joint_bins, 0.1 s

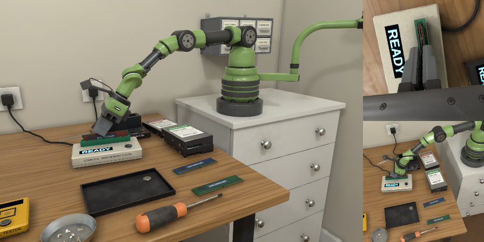R joints 40 87 40 -29 23 -153, 397 -359 79, 34 -46 -82, -80 -60 0, 4. Camera 1043 106 332, -91 -30 -29, -31 95 -1

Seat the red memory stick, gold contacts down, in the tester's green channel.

128 129 128 128 127 129 0
